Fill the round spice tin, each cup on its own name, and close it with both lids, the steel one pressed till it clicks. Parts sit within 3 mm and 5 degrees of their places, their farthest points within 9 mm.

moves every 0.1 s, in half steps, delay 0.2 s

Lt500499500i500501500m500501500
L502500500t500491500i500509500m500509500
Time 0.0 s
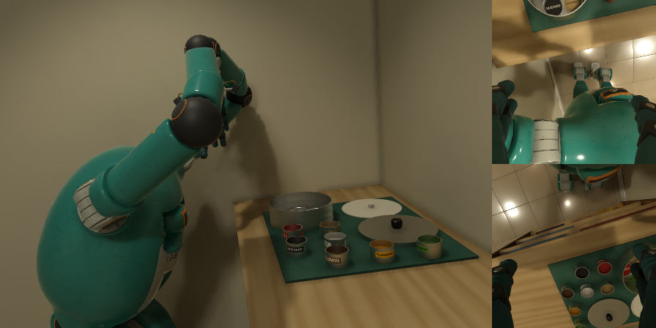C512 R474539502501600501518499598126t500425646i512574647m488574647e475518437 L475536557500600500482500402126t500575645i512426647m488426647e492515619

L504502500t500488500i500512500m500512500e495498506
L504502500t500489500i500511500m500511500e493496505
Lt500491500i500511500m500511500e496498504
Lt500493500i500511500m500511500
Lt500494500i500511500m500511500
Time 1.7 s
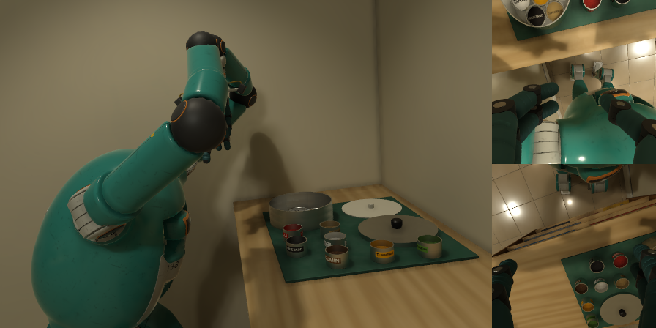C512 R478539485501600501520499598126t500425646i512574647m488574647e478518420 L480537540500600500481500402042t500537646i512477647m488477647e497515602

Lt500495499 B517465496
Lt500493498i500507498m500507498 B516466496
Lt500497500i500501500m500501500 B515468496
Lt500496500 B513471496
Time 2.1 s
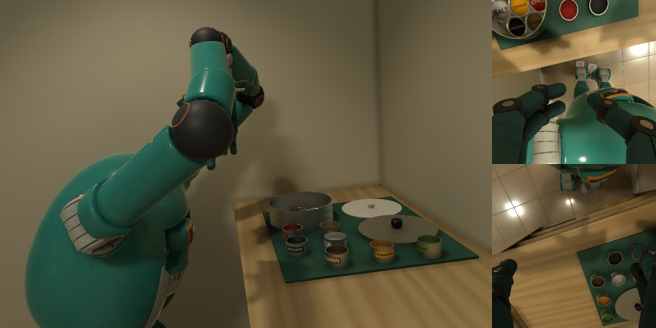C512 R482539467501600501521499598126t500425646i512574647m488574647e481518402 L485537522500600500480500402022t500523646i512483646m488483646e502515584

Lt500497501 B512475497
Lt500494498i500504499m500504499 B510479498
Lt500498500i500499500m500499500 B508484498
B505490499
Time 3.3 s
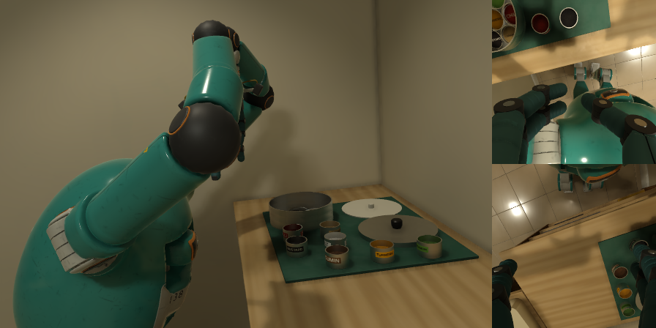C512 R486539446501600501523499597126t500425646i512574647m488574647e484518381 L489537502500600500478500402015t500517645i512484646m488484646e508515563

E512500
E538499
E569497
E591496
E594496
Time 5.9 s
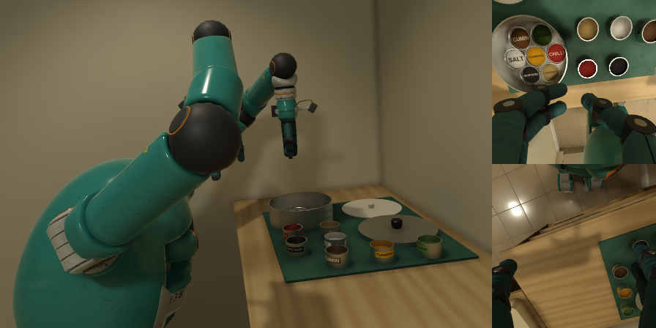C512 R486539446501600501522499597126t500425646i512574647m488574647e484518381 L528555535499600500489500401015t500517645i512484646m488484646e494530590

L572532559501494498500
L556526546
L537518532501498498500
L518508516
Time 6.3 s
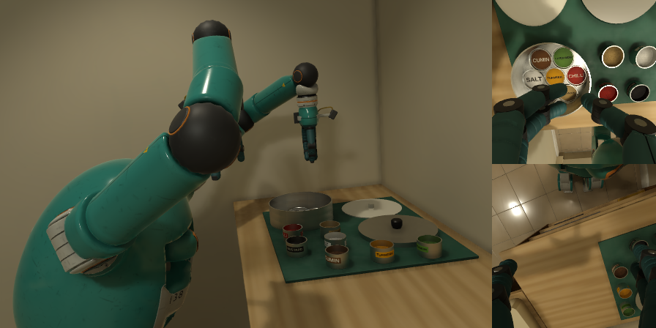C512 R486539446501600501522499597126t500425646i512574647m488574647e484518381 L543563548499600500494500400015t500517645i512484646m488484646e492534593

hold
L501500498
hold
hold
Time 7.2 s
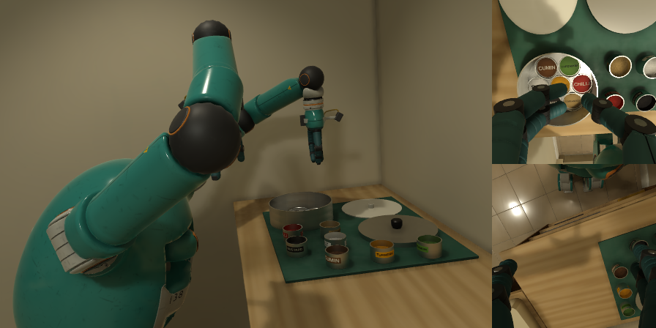C512 R486539446501600501522499597126t500425646i512574647m488574647e484518381 L547565550500600500495500400015t500517645i512484646m488484646e493535592

L501546411506482501500e546494460
L502548409504480500500
L502548409504480500500
L500550408506480501500
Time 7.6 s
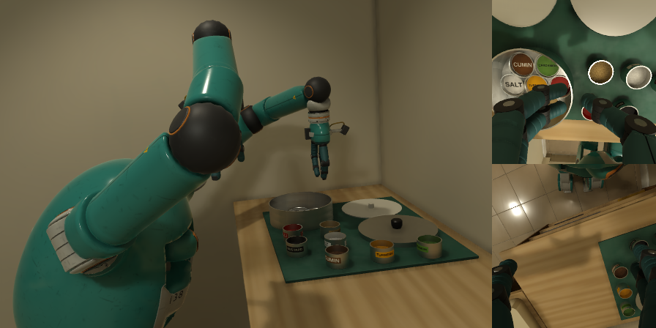C512 R486539446501600501522499597126t500425646i512574647m488574647e484518381 L547574533499600505507505400015t500517645i512484646m488484646e502535586

L501548407506480501500
L503546408504480500500e551502426
L503546412504482500500
L501542418504482500500
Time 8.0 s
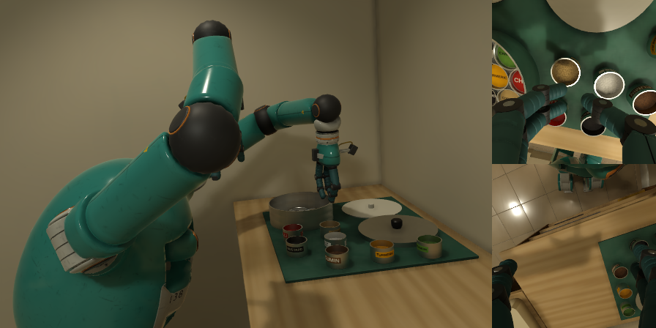C512 R486539446501600501522499597126t500425646i512574647m488574647e484518381 L548584513497600509522510403015t500517645i512484646m488484646e514536572

L499534436503486502500
L501522456502492501500
L501510479
hold
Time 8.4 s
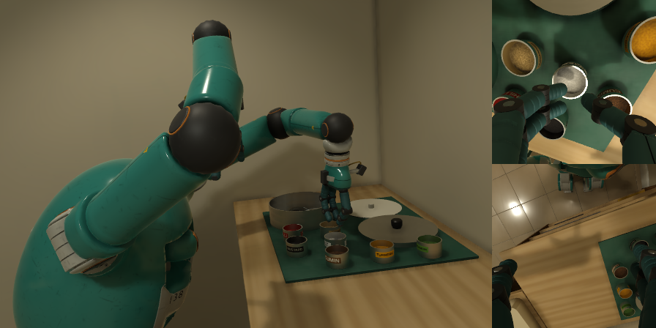C512 R486539446501600501522499597126t500425646i512574647m488574647e484518381 L548593496495599513534514407015t500517645i512484646m488484646e523538557

L500500500
hold
L502504501
L503518507
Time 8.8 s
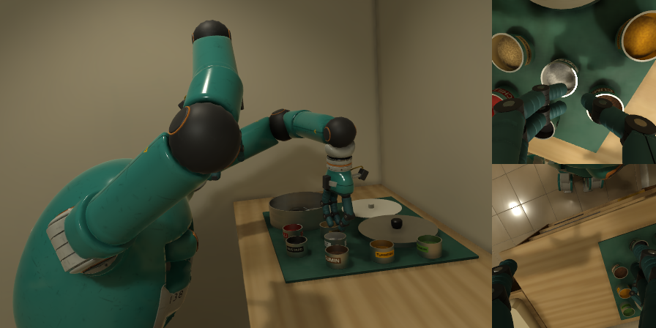C512 R486539446501600501522499597126t500425646i512574647m488574647e484518381 L548595493495599513535514408015t500517645i512484646m488484646e524538554

L507534511
L505542508
L501542503t500496500i500503500m500503500
L500532500i500504500m500504500
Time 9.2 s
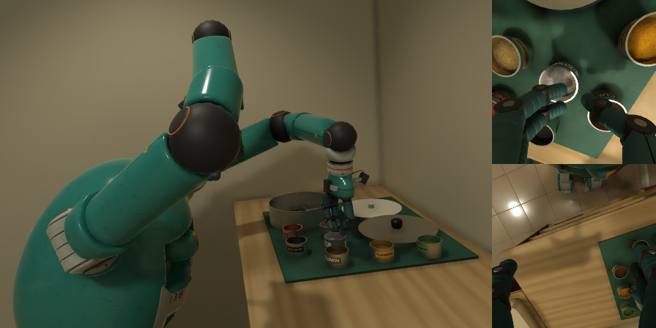C512 R486539446501600501522499597126t500425646i512574647m488574647e484518381 L549599494495599513535514408015t500517645i512484646m488484646e524540555

L500522500t500496500
Lt500496500i500504500m500504500
Lt500496500i500504500m500504500
L500500500t500496500i500504500m500504500
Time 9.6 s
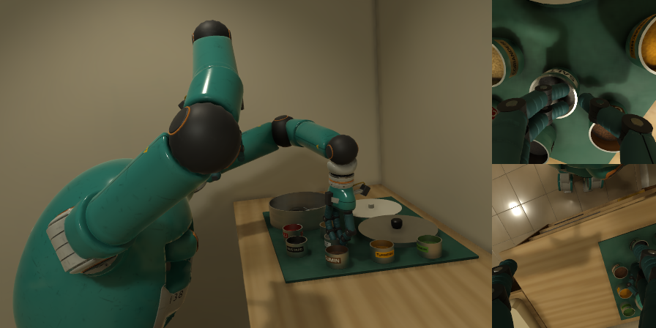C512 R486539446501600501522499597126t500425646i512574647m488574647e484518381 L549606494495599513535514407009t500513645i512487646m488487646e525543556

Lt500495500i500504500m500505500
Lt500496498i500503499m500503499
Lt500486493i500510495m500510495
Lt500478486i500517491m500517491
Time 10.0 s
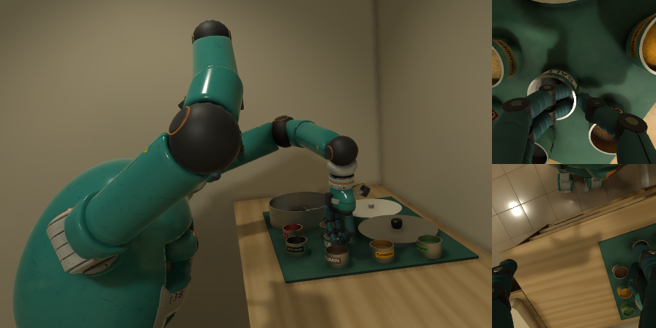C512 R486539446501600501522499597126t500425646i512574647m488574647e484518381 L549606494495599513535514407002t500510646i512490647m488490647e525543556

L500498500t500475485i500519490m500520490
L500486500i500519490
L500468500
L500444500500494500500e493470496
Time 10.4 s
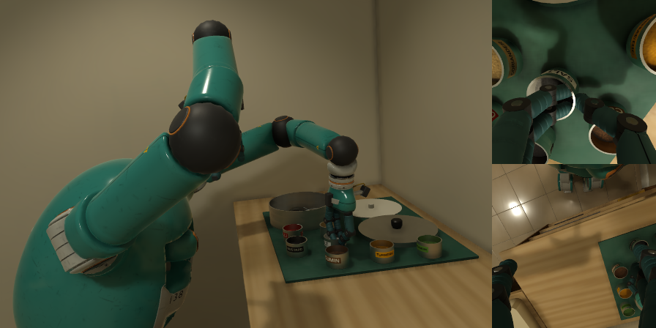C512 R486539446501600501522499597126t500425646i512574647m488574647e484518381 L549606495495599513535514408000t500508644i512492646m488492646e525543556

L500426504500490500500e488460500
L497426528500488500500
L490440558500488500500
L486466580500488500500
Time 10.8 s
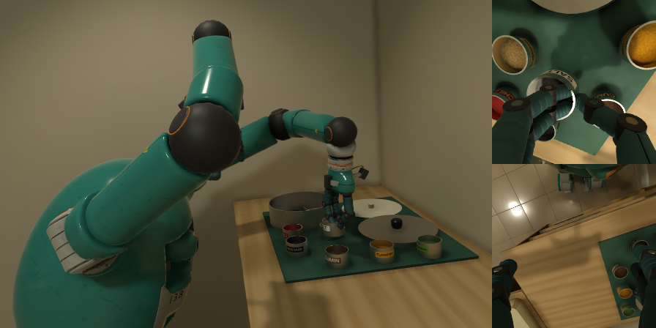C512 R486539446501600501522499597126t500425646i512574647m488574647e484518381 L549593495494599512540514409000t500508644i512492646m488492646e523538556

L484488594502488501500
L484500598502488501500
L484500598500488500500
L482500597500488500500
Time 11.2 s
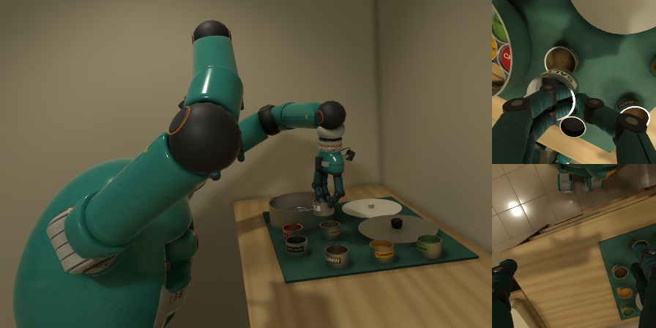C512 R486539446501600501522499597126t500425646i512574647m488574647e484518381 L546587514493599512548514414000t500508644i512492646m488492646e516535569

L482500597502488501500
L484500598502488501500
L484502598502486501500
L484502598500488500500
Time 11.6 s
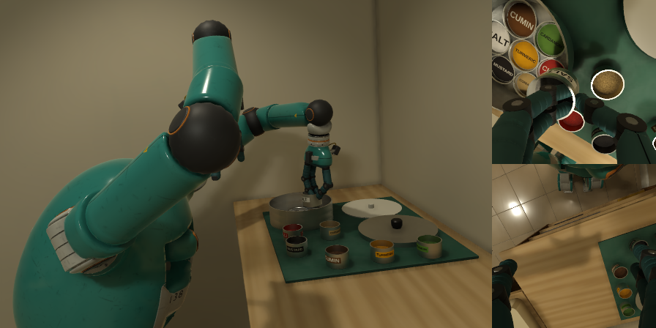C512 R486539446501600501522499597126t500425646i512574647m488574647e484518381 L542587536492599511556514418000t500508644i512492646m488492646e503537586

L484500598500488500500
L484500598502488501500
L484500594503488499500
L486500576501488498500
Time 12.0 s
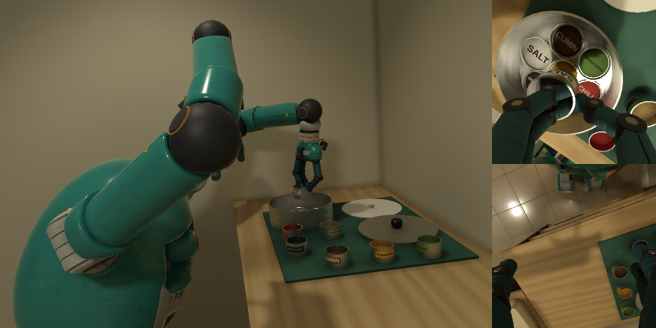C512 R486539446501600501522499597126t500425646i512574647m488574647e484518381 L538587557491599510564514424000t500508644i512492646m488492646e488539597

L491498553500488500500
L497500528
hold
hold
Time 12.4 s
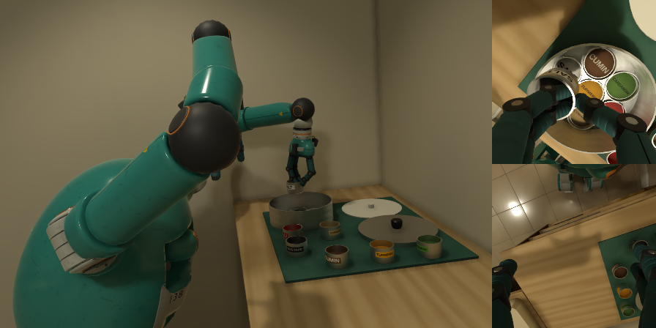C512 R486539446501600501522499597126t500425646i512574647m488574647e484518381 L535587572490599509570513430000t500508644i512492646m488492646e477539602

hold
L501516498
L501538498
L501554498
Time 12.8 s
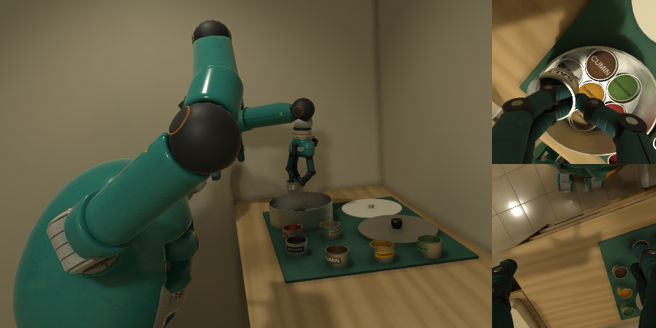C512 R486539446501600501522499597126t500425646i512574647m488574647e484518381 L535588573490599510570514430000t500508644i512492646m488492646e476539602

L500560500
L500552500t500477487m500520490
L498538499
L501528498
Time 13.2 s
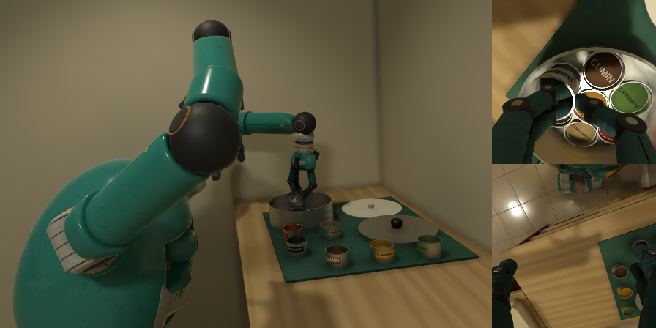C512 R486539446501600501522499597126t500425646i512574647m488574647e484518381 L535599572490599510570514430000t500508644i512492646m488492646e476540603

L501522498
L500514500
L500504500
hold
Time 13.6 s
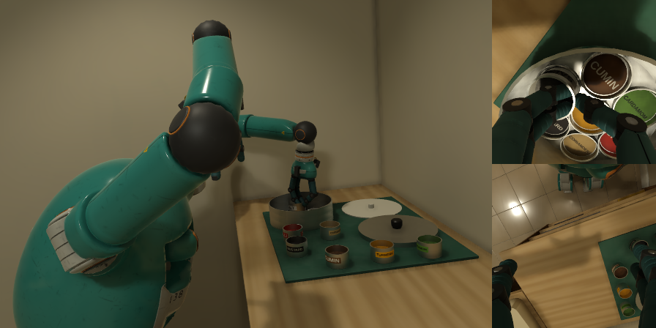C512 R486539446501600501522499597126t500425646i512574647m488574647e484518381 L535605572490599510570514430000t500508644i512492646m488492646e477540602

hold
L500502500t500488495i500510496m500510496
Lt500501500i500501500m500501500
Lt500501500i500498500m500499500
Lt500502500i500497500m500497500
L500502500t500503500i500496500m500496500
L500498500t500502499
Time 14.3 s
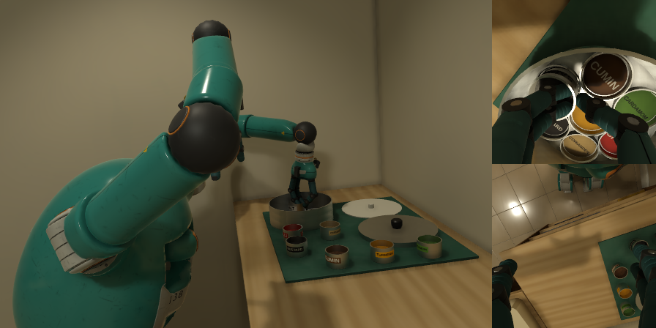C512 R486539446501600501522499597126t500425646i512574647m488574647e484518381 L535605572490599510570514430002t500510645i512490646m488491646e477540602

L500490500m500497500
L500478500t500503500i500497500m500497500
L501458498500498500500t500504500m500497500
L504442490t500504501
L513450461500498500500i500498501m500498501
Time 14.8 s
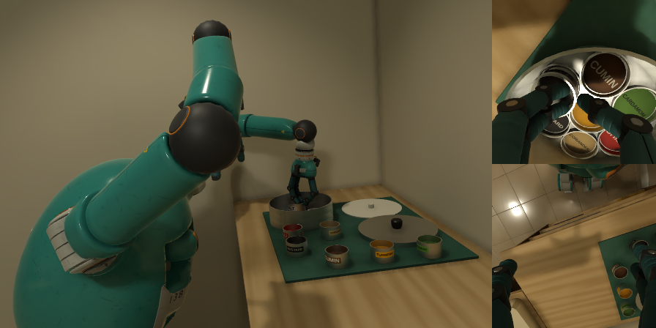C512 R486539446501600501522499597126t500425646i512574647m488574647e484518381 L535603572490599510570514430008t500512644i512487646m488487646e476540602

L521470431t500502501
L526488415500498500500
L528496409
L526500408500498500500
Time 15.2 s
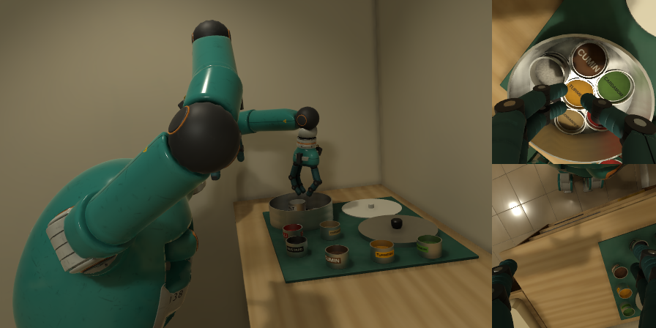C512 R485539446501600501522499597126t500425646i512574647m488574647e484518381 L538593564490599510571514431014t500516645i512485647m488484647e483540600

L527500411500498500500
L527502411500498500500e565496448
L527502411500498500500
L527500411500498500500
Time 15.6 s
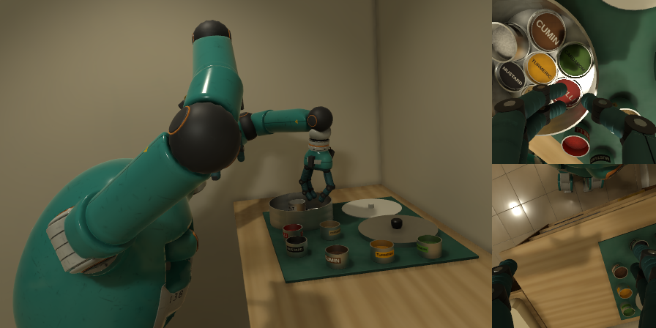C512 R486539446501600501522499597126t500425646i512574647m488574647e484518381 L544593544490599510572514432016t500517645i512484647m488484647e498541591

L525500414
L521500431498498499500
L516500451498496499500
L509500475
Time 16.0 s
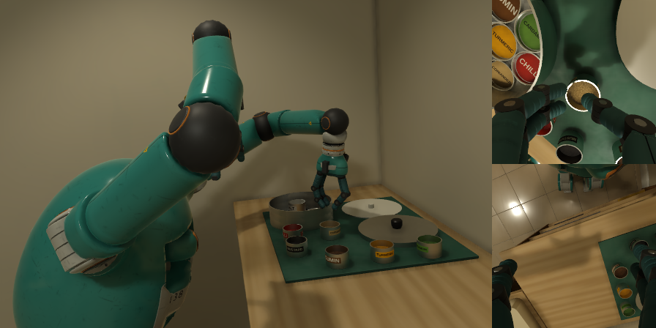C512 R486539446501600501522499597126t500425646i512574647m488574647e484518381 L550593524489599510573515433016t500517645i512484647m488484647e512541578

hold
hold
L499500502
hold
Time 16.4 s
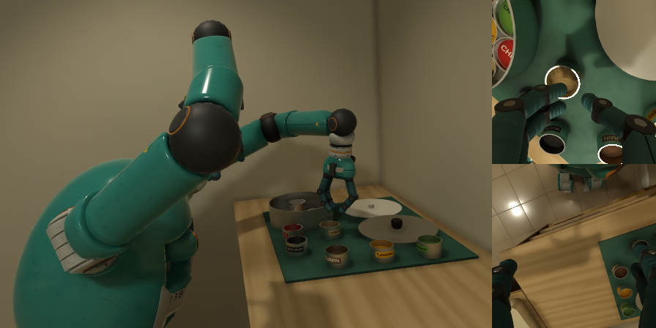C512 R486539446501600501522499597126t500425646i512574647m488574647e484518381 L553593518490599510574514435016t500517645i512484647m488484647e516541572

hold
L500522500
L498544499
L498554499
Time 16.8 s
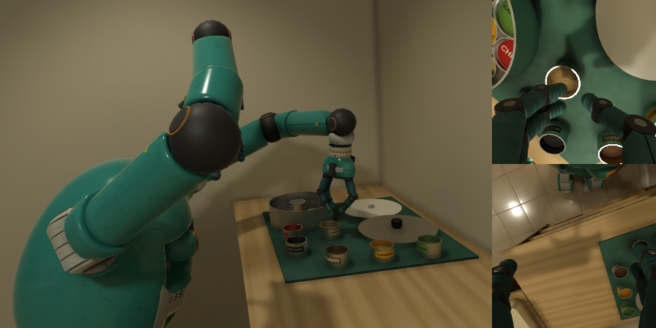C512 R486539446501600501522499597126t500425646i512574647m488574647e484518381 L553593518490599509574514434016t500517645i512484647m488484647e516541573

L500550500t500496500i500505500m500505500
L500538500t500495500
L498524499t500495500i500506500m500506500
L500510500t500495500i500506500m500506500
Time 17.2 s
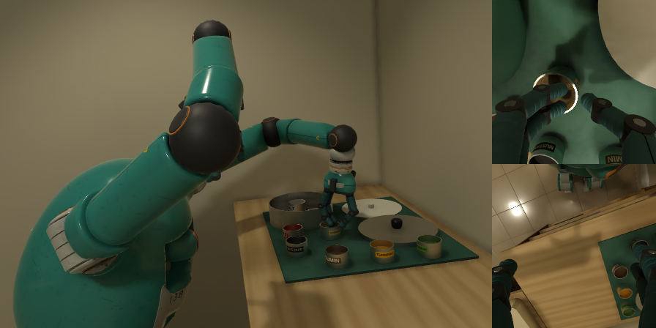C512 R486539446501600501522499597126t500425646i512574647m488574647e484518381 L552604518490599510574514435012t500515645i512486647m488486647e516545573

Lt500495500i500506500m500506500
Lt500499500i500506500m500506500
Lt500495498i500504498m500505498
Lt500485492i500511494m500512494
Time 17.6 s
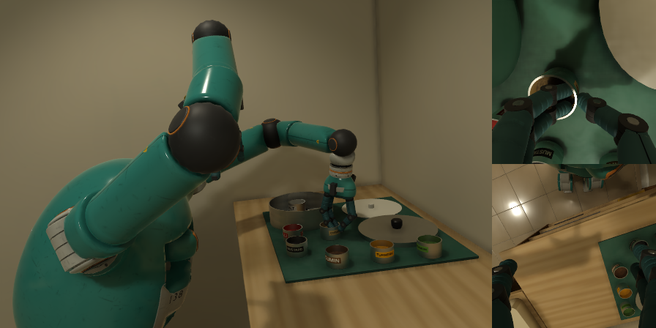C512 R486539446501600501522499597126t500425646i512574647m488574647e484518381 L552606518490599510574514434002t500511646i512492647m488491647e517546573

Lt500475485i500517490m500518490
Lt500474484i500519489m500519489
L500498500t500474485i500519490m500519490
L499486502
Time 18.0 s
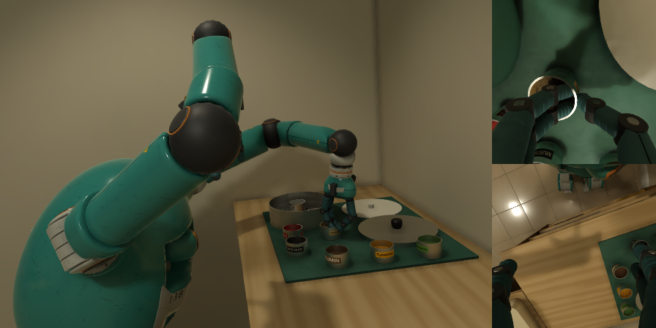C512 R486539446501600501522499597126t500425646i512574647m488574647e484518381 L552606518490599510574514434000t500509645i512494646m488493646e517546573

L500468500
L500444500500496500500t500475486
L498426503500490500500e492466497
L483426520500488500500
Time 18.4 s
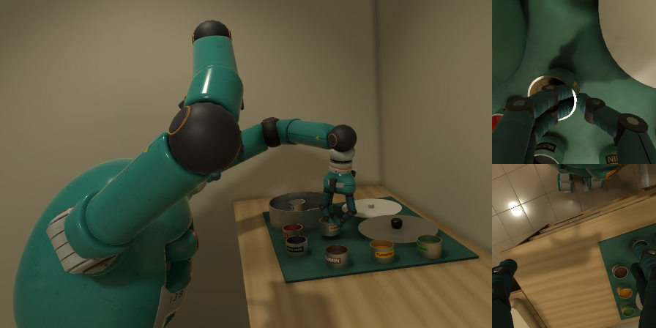C512 R486539446501600501522499597126t500425646i512574647m488574647e484518381 L552602518490599509575514435000t500509644i512493646m488493646e516545574

L465438537500488500500
L452464555500490500500
L444488564501490503500
L439500568501488503500
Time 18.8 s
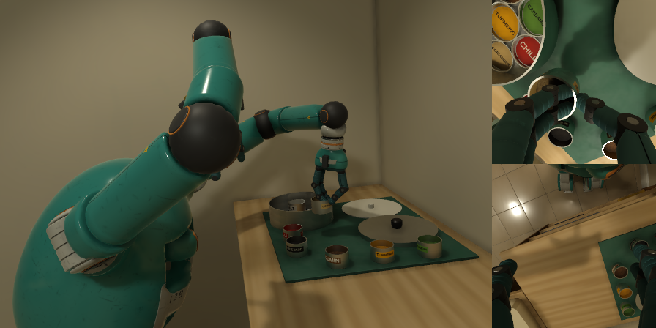C512 R486539446501600501522499597126t500425646i512574647m488574647e484518381 L547587523490599508580513441000t500509645i512493646m488493646e512539577

L439502568500488500500
L439500568500490500500
L443500566502488501500
L453502553501488503500
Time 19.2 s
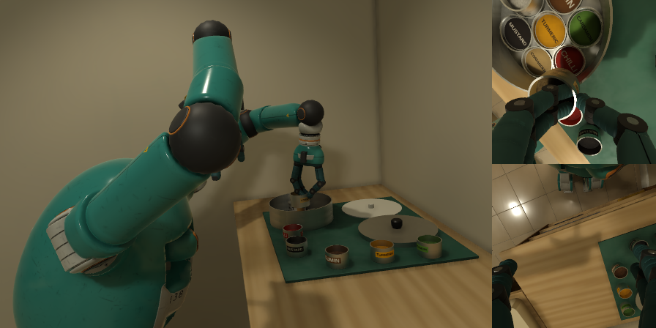C512 R486539446501600501522499597126t500425646i512574647m488574647e484518381 L534587538489599507585513448000t500509645i512493646m488493646e497539591

L467502538499490502500
L484500518500494500500
hold
hold
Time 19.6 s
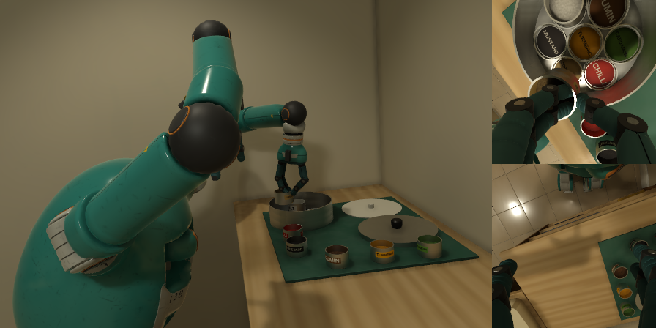C512 R486539446501600501522499597126t500425646i512574647m488574647e484518381 L524587549488599506588513455000t500509645i512493646m488493646e483539600

hold
L501518503
L501538503
L501554503
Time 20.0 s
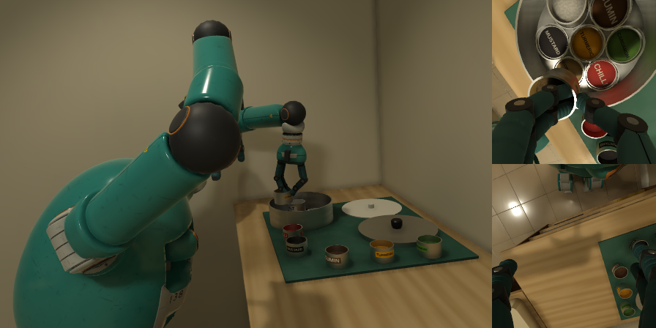C512 R486539446501600501523499597126t500425646i512574647m488574647e484518381 L524587549488599506589514456000t500509645i512493646m488493646e482539600

L500562500
L500552500
L500536500
L500528500
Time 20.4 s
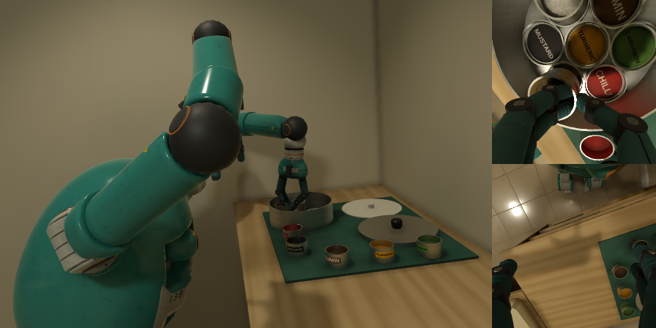C512 R486539446501600501522499597126t500425646i512574647m488574647e484518381 L524600549488599507589514456000t500509645i512493646m488493646e481540600

L500522500
L500512500
hold
hold
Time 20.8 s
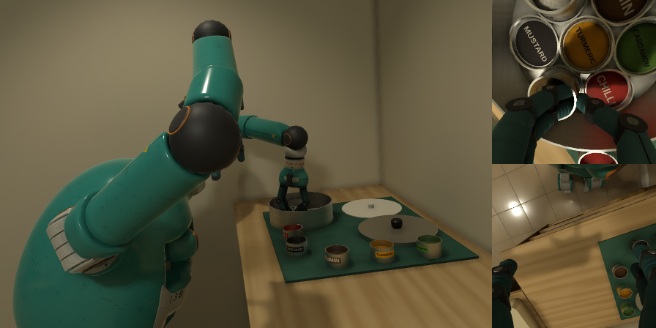C512 R486539446501600501522499597126t500425646i512574647m488574647e484518381 L524605549488599507589514456000t500509645i512493646m488493646e482540600

L500502500t500487494i500510496m500510496
Lt500499500i500501500m500501500
Lt500501500i500499500m500499500
Lt500502500i500497500m500497500
L500502500t500503500i500496500m500496500
L500498500t500503500i500496500m500496500
L500490500t500503499i500496500m500496500
L500478500500498500500i500496500m500496500
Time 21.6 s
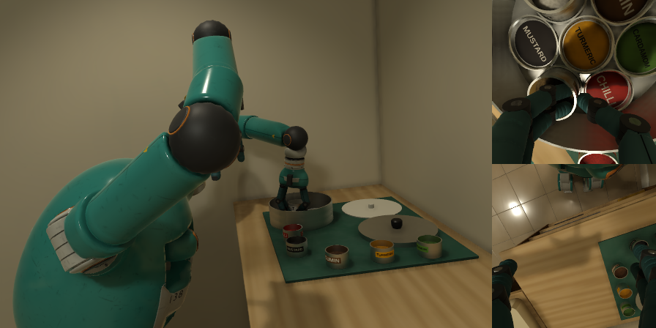C512 R486539446501600501522499597126t500425646i512574647m488574647e484518381 L524605549488599507589514456005t500512645i512490646m488490646e482540600

L501458498500490500500t500502500i500496500m500496500
L502442489500482500500t500502500
L506452457499478502500t500502501
L510472424499476502500
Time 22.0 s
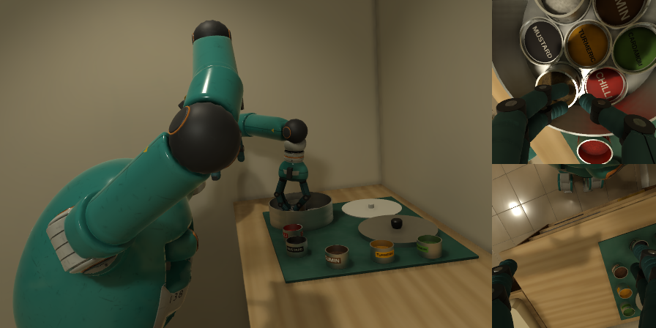C512 R486539446501600501522499597126t500425646i512574647m488574647e484518381 L525598549488599506591514461012t500515645i512486646m488485646e482540600

L511488406500476500500i500499500e572492455
L512496404500476500500e574494449
L508498423500476500500e558496456
L505502447499478502500
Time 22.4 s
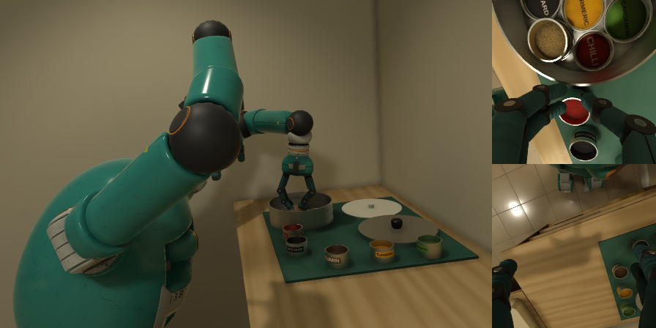C512 R486539446501600501522499597126t500425646i512574647m488574647e484518381 L527593532487599504596514477015t500517645i512484646m488484646e493539594

L503500472
L501500491498496499500
hold
L501500503500500500500
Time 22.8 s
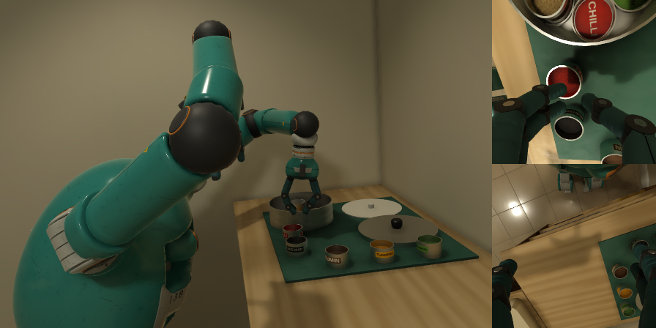C512 R486539446501600501522499597126t500425646i512574647m488574647e484518381 L528593522486599502598514489015t500517645i512484646m488484646e502539587

hold
L500504500
L500524500
L500544500
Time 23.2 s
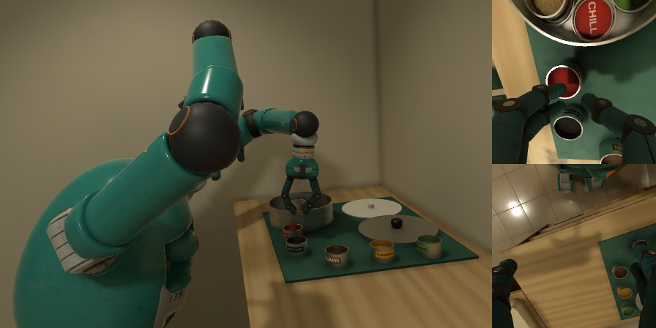C512 R486539446501600501522499597126t500425646i512574647m488574647e484518381 L528593522486599502598514490015t500517645i512484646m488484646e502539587

L500552500
L500550500t500496500i500504500m500504500
L500538500t500495500
L500524500t500495500i500504500m500504500
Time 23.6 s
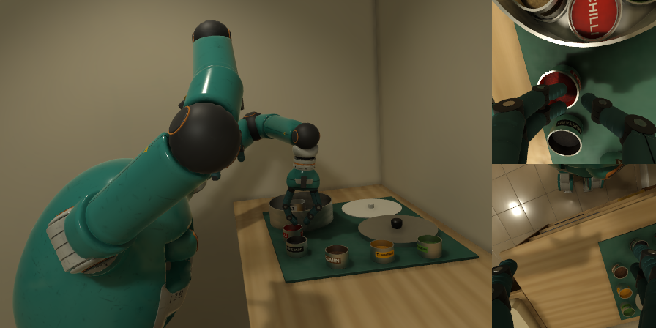C512 R486539446501600501522499597126t500425646i512574647m488574647e484518381 L528602522486599502598514490015t500517645i512484646m488484646e503541587

Lt500495500i500505500m500505500
Lt500495500
L500502500t500500499i500504500m500504500
Lt500501499i500505500m500505500
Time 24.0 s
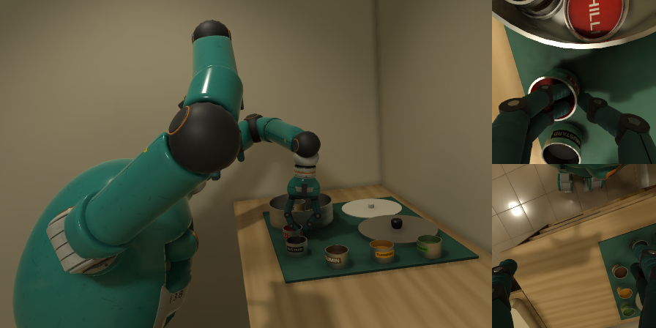C512 R486539446501600501522499597126t500425646i512574647m488574647e484518381 L528606522486599502598514489005t500511646i512489646m488489646e503543587

Lt500499499i500499500m500499500
Lt500487495i500506497m500506497
Lt500477490i500512494m500512494
L500498500t500472484i500519490m500519490
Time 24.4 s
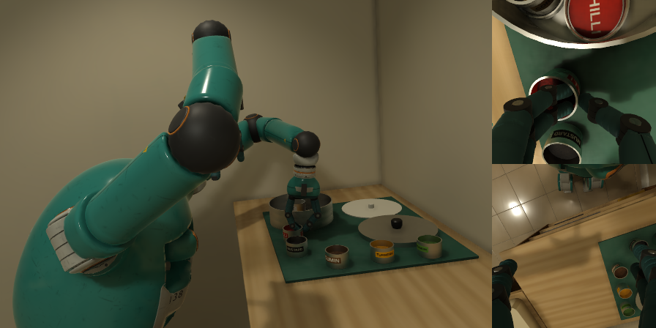C512 R485539446501600501522499597126t500425646i512574647m488574647e484518381 L528606522486599502598514489003t500512645i512491646m488492646e503543587

L500486500t500475485i500519490m500519490
L500468500500498500500t500476486i500520490m500520490
L500444500500490500500t500477486
L502428504500482500500
